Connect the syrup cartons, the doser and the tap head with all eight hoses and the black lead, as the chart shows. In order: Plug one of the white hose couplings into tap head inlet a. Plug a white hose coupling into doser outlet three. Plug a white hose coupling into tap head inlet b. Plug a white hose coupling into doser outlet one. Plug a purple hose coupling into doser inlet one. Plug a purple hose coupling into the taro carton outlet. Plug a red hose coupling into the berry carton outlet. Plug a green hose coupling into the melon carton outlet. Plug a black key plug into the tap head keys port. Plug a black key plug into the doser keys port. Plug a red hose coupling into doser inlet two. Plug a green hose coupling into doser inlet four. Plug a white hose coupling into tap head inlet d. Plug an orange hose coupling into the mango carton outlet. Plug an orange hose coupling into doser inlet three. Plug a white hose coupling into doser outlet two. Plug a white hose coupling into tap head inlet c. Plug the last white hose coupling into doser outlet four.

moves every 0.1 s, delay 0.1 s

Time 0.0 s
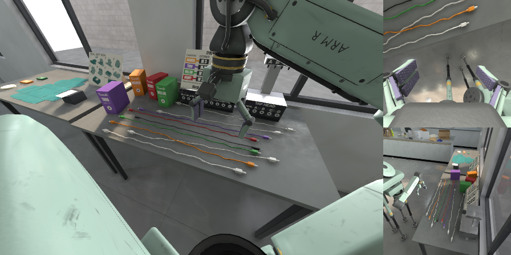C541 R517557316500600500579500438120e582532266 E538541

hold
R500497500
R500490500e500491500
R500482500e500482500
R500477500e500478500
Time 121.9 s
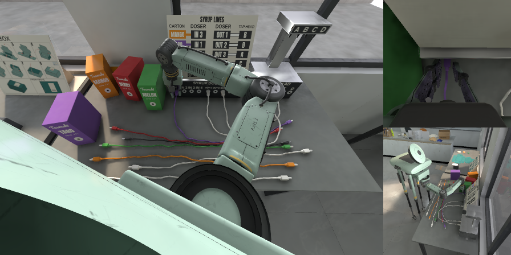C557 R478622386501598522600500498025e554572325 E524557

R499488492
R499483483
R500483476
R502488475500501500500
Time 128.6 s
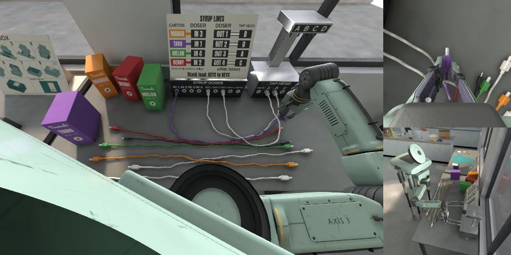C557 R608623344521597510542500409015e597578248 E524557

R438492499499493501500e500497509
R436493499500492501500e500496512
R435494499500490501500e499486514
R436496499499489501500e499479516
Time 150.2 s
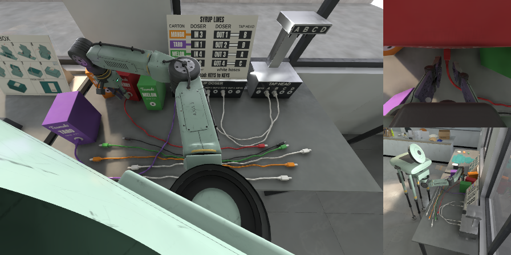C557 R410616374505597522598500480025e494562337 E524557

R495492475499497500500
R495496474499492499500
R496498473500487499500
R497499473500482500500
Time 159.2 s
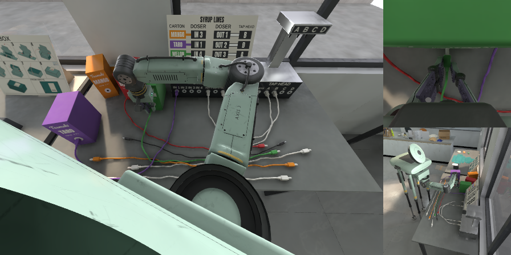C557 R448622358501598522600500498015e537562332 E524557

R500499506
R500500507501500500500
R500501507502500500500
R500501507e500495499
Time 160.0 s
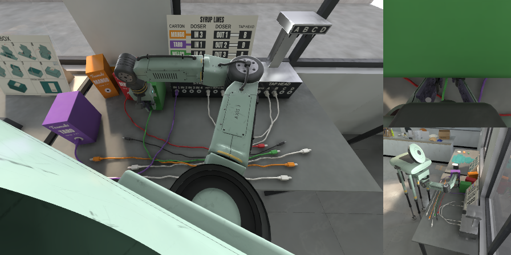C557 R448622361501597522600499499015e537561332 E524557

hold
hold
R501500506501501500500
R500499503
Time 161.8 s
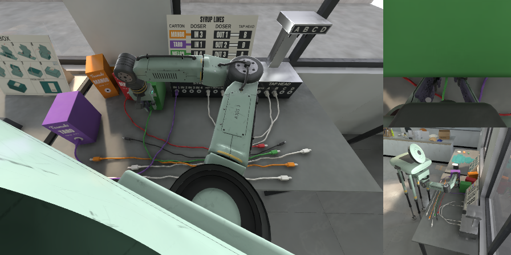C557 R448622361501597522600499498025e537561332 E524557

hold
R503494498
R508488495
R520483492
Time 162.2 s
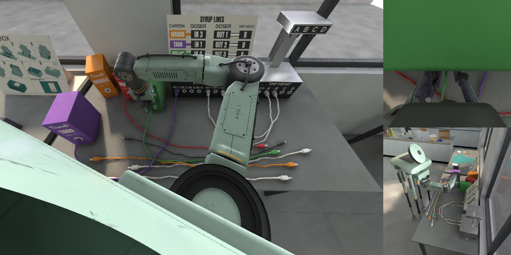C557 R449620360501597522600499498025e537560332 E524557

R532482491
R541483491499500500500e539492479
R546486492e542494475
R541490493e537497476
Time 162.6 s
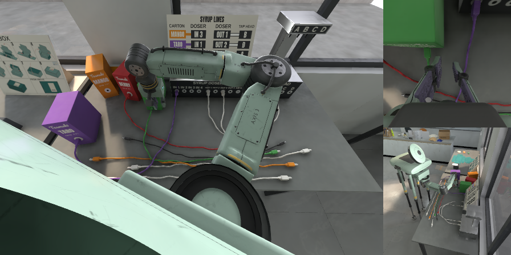C557 R464613356501597522600500498025e550557325 E524557

R532493495
R521496497
R512498498
R505499499
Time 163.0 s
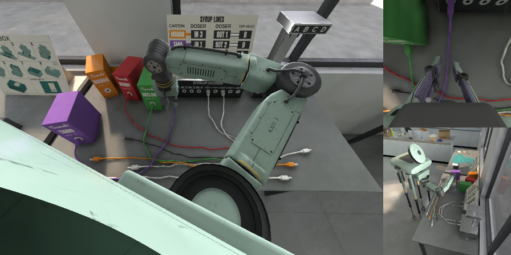C557 R476610354501598522600500498025e562557316 E524557

R502500500
hold
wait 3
B500499500
B500494500
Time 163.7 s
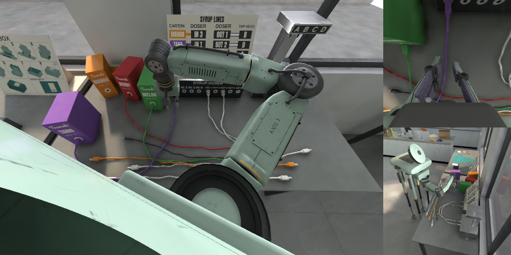C557 R477610354501598522600499498025e563557316 E524557

B500488500
B499481500
B499476500
B499471500
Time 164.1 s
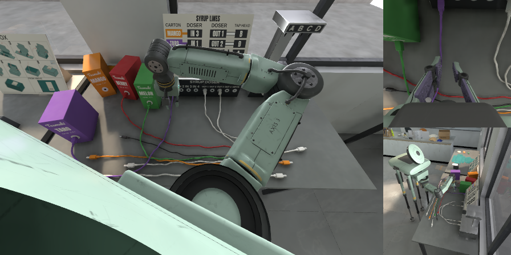C557 R477610354501598522600499498025e563557316 E524557

B499467500
B499463500
B499461500
B498460500
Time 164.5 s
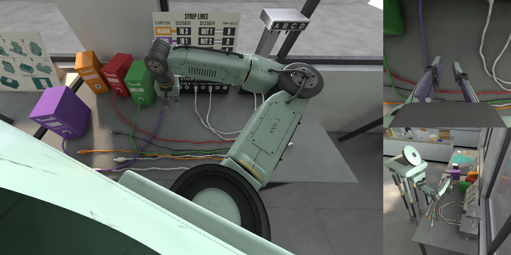C557 R477610354501598522600499498025e561557317 E524557

B498460500
B498460500
B499463500
B499467500
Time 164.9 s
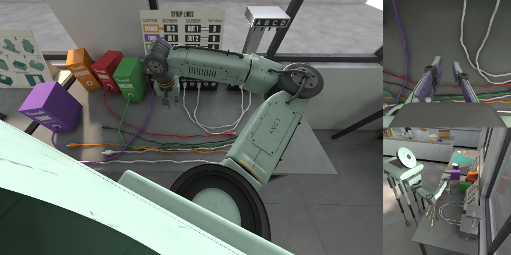C557 R477610354501598522600500498025e563557316 E524557

B499470500
B499474500
B499480500
B499486500
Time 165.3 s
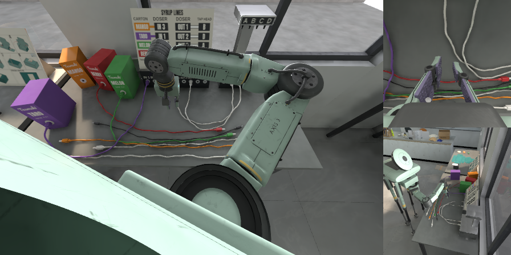C557 R477610354501598522600500498025e562557316 E524557

B500492500
hold
hold
hold
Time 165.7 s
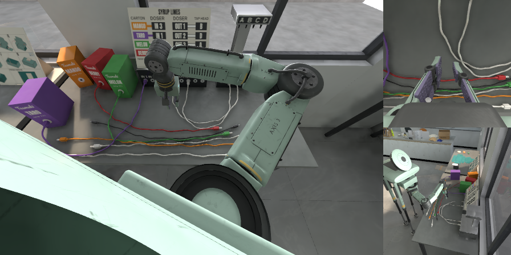C557 R477610354501598522600500498025e563557316 E524557

hold
hold
hold
R506501499500503500495
R515501497500507500500
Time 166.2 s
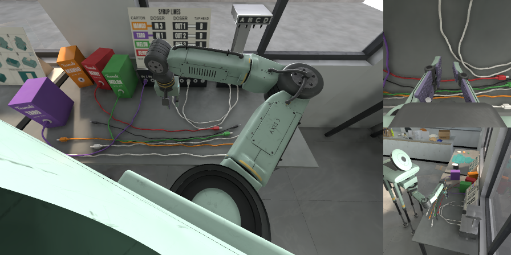C557 R477610354501598522600499498025e563557316 E524557

R528503494499512500500
R539504491499517500500
R552506489499521500500e533500464
R560507487498522501500e536502455
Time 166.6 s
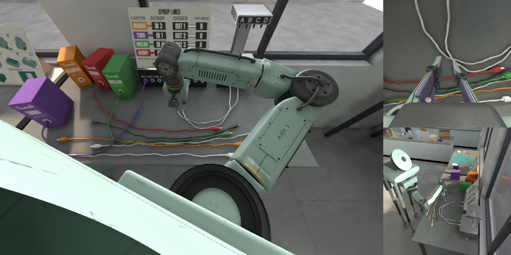C557 R492611351505598520597500476020e575558304 E524557

R563507486498523501500e535506451
R563508486498523500500e531507450
R563509487498522500500e526507449
R563510487499523500500e522507448
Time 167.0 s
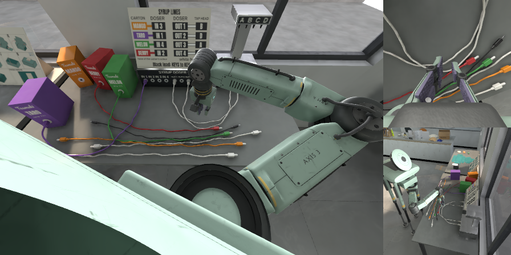C557 R520615345510598515583500445020e589561281 E524557

R559510488499523500500
R552510489499523500500
R542509491499522501500
R532508494499519501500
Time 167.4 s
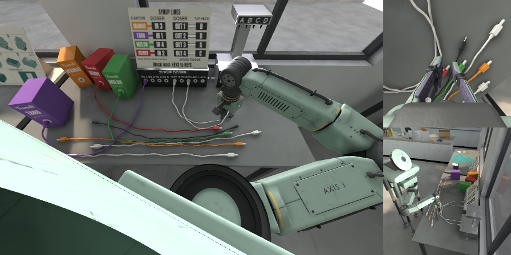C557 R542619340513599510562500422020e594564266 E524557

R521507496499513500500e502500488
R513505498499508499500
R506501499
hold
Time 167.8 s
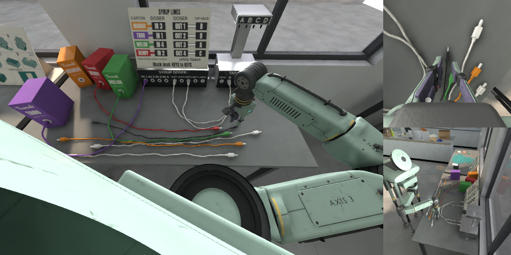C557 R552622338514599506544500410020e595565260 E524557

R500500500
hold
hold
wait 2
R499505501500502500500
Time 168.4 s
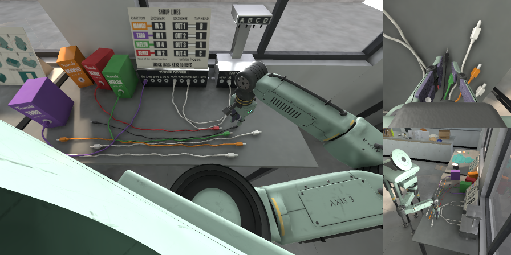C557 R553622338514599506544499410020e595565260 E524557

R499510502500504500500
R499513502500505500500
R499513502501505500500
R499512501
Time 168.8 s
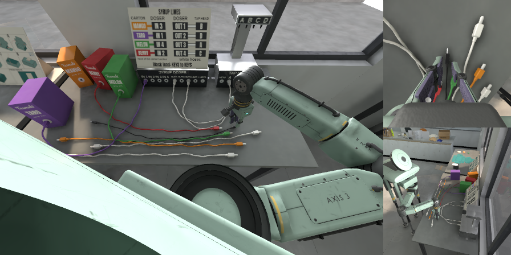C557 R552626338515599505538499408020e595567261 E524557

R500511500500501500500
R500510500
R500508500
R500506500
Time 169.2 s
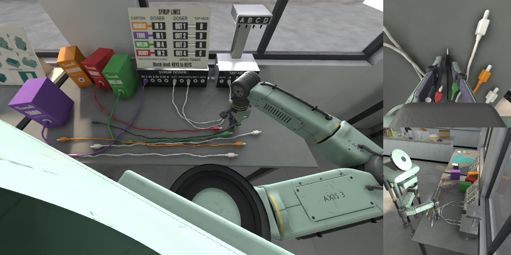C557 R552631339515599505537499407020e596570262 E524557

R500505499
hold
R500501500
hold
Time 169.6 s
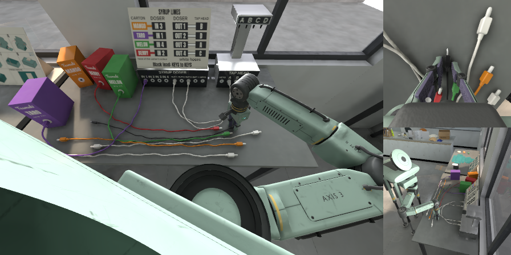C557 R552633338515599505537500407020e596571261 E524557

hold
R500500500500500500486
hold
hold
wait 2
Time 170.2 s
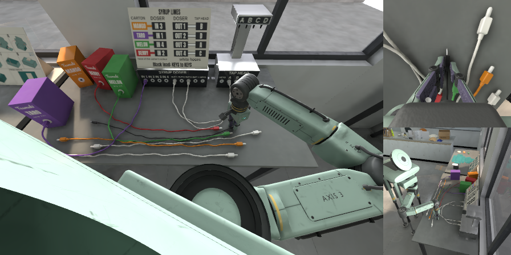C557 R552633338515599505537500407011e596571261 E524557

hold
hold
hold
hold
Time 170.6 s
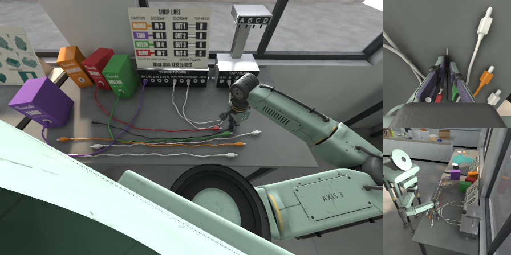C557 R552633338515599505537500407010e596571261 E524557

hold
R501494500e500495499
R503487500e500490497
R511477500e500488493
R521470501e501488487
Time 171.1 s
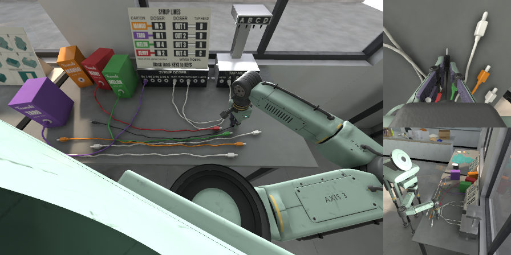C557 R555627338515599506537500407010e596568260 E524557

R534466501500498500500e501485480
R545465501500496500500e500486478
R552466500500494500500e500490477
R555469500500492500500e499491481
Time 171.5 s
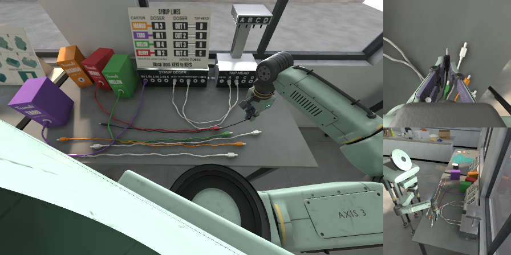C557 R570613339514599506541500409010e596563253 E524557

R556472501500490500500
R557474501499488499500
R558475501500487499500e499494496
R558476502500487499500e499493501
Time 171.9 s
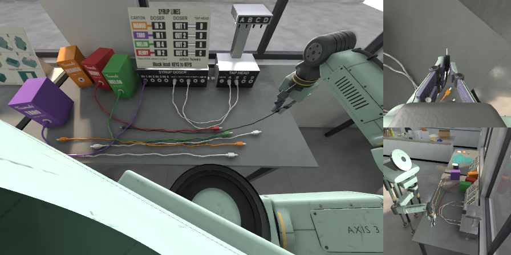C557 R595601339512599508555500417010e595561247 E524557

R553478504500487499500e499493507
R548480508500487499500e498492512
R539483512500486498500
R527488516500486498500
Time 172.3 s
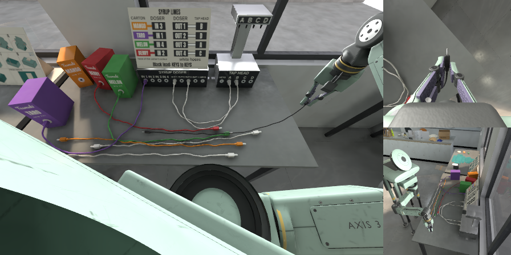C557 R618591341509599510571501429010e595557249 E524557

R512493521500487499500
R498498526500487499500
R480504530500487499500e497500522
R466509533500487499500e497502521
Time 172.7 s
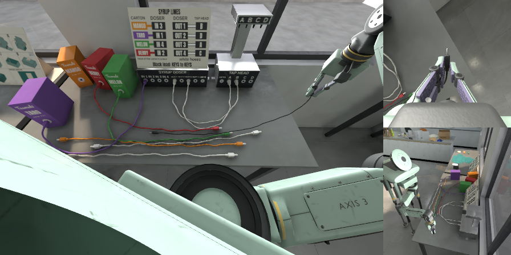C557 R621589351508599511584500445010e594556260 E524557

R455512535500487500500e496504522
R450515533500487500500e496507523
R447517531500486500500e496509523
R446517530500486501500e495510524
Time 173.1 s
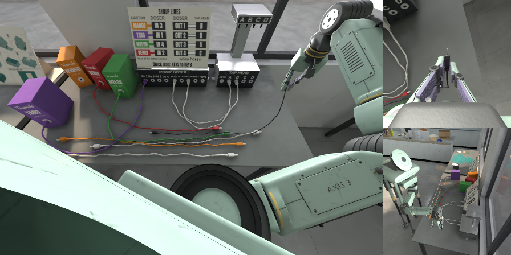C557 R601594366506599512593499463010e592558270 E524557

R447517529500487501500e493509525
R449518529500488500500e491509527
R448518530500488500500e488508532
R447519531500489501500e486508532
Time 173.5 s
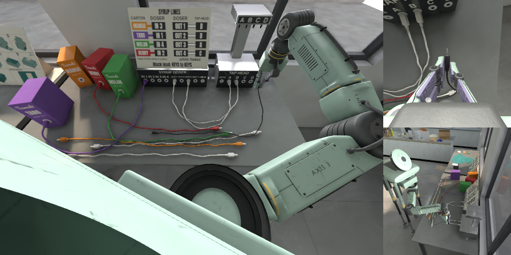C557 R578602379504599513598499482010e589562282 E524557

R449521531500491501500e484510532
R451522530500492500500e482511532
R459521527501495500500e482510530
R464520526501496500500e482508526
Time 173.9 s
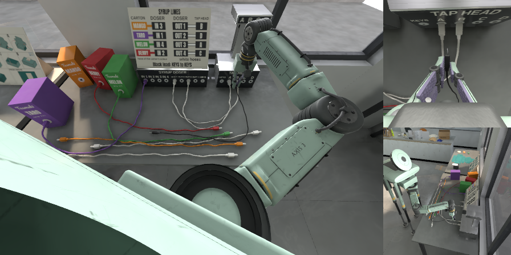C557 R556612392501599513600499496010e582565297 E524557

R474519521
R482517517
R491513511
R496509507
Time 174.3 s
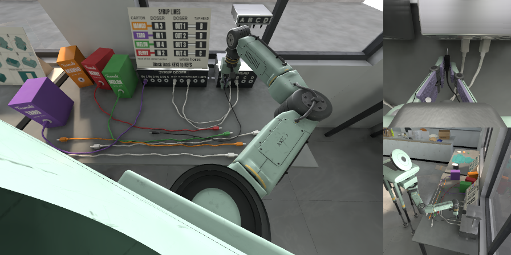C557 R545620401501599513600499498010e574570308 E524557

R499504503
hold
hold
hold
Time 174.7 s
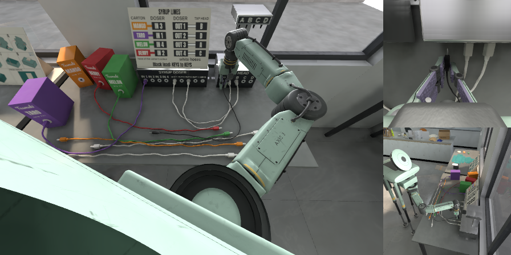C557 R545621402501599513600499498010e573571309 E524557

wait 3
R500500501
R501500503
R501500505
R500500505
R500500505
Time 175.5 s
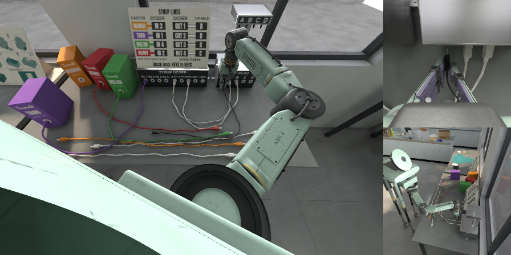C557 R545621403501599513600499498010e573571309 E524557

R501500505
R501500505
R500500505
R500500506
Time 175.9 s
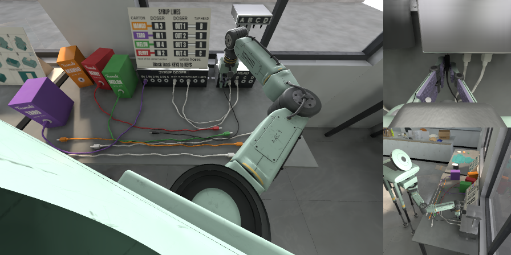C557 R546621405501599513600499498010e571571311 E524557

R501500506
R501500507
R500500506
R500500507502501500500
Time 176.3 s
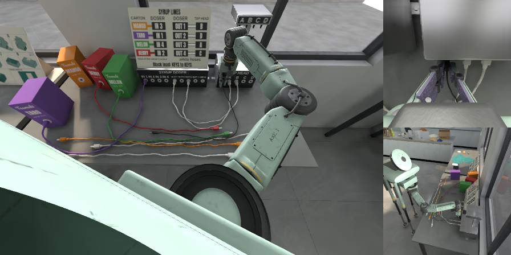C557 R545621407501599512600499498010e569571313 E524557

R500500509503500500500
R500500509
hold
hold
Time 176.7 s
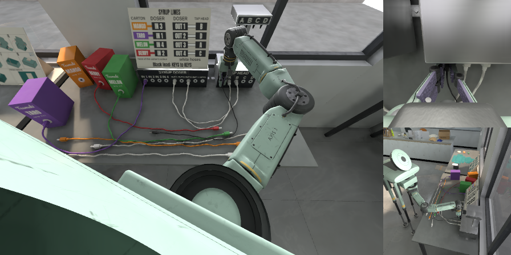C557 R545621408501599513600500498011e568571314 E524557

hold
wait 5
R500500503
R501500501501501500500
R501500500
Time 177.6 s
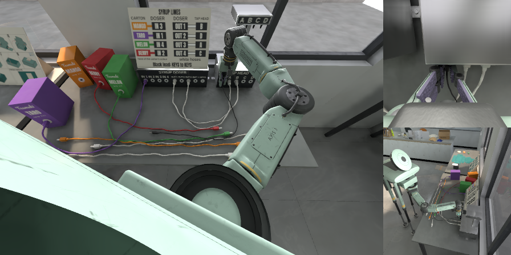C557 R545621408501599513600499498010e568571314 E524557

R501500499500500500500
hold
R500500499
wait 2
R501500498500500500510
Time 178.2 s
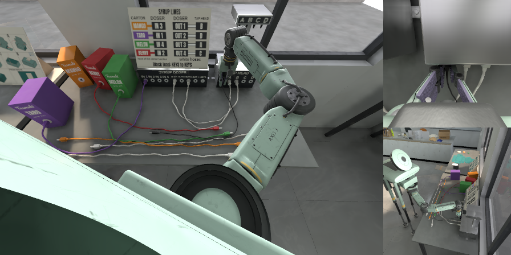C557 R545621408501599514600500498010e569571313 E524557

R501500498500500500509
hold
R499500500
hold
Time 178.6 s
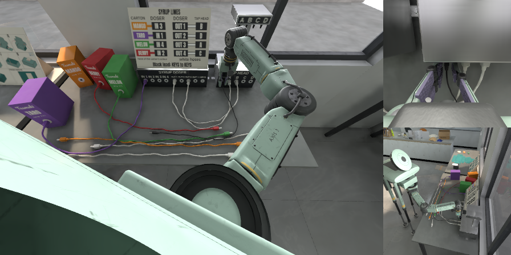C557 R546621408501599514600500498020e569571313 E524557

hold
hold
R500494497e501494500
R500488493e504491496
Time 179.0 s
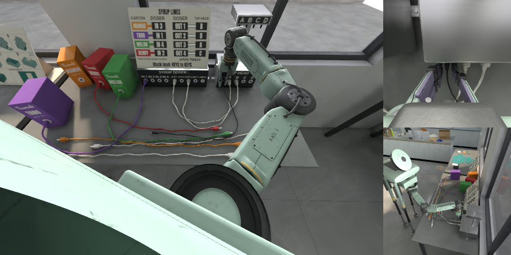C557 R545621408501599514600500498020e569571313 E524557

R500483483e511490488
R499482473e517491481
R496487469500497500500e518494479
R490494468499494500500e516498480
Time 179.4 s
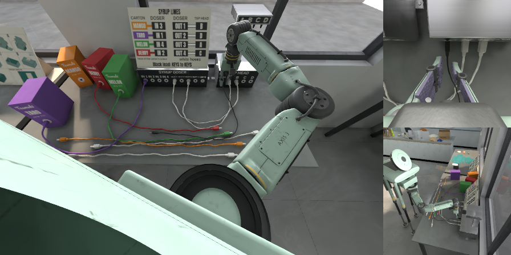C557 R545614399501599514600499499020e574567307 E524557

R477498465499489500500e514501482
R463500461499483500500e512503484
R454502458499479500500e508503489
R449502459499476501500e503504496
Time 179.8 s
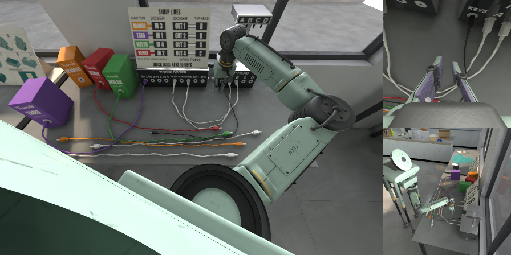C557 R530613381498599514597498523020e581567298 E524557

R445503460499475501500e500505501
R445503462499475501500e496503506
R444504462499474501500e493505511
R443504463499474501500e489504516
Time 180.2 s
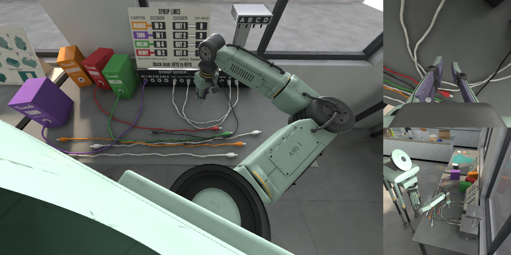C557 R509614366494599512585499553020e581568299 E524557

R444504464499475501500e485503520
R444505463499475500500e482502523
R446505464500476501500
R445507463500475501500
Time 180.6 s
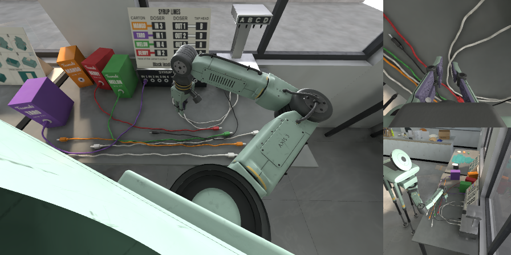C557 R485616350490599509559499581020e575569307 E524557

R450508466499475501500
R457508470499476501500e471502524
R465509475499479501500
R474508481500483501500
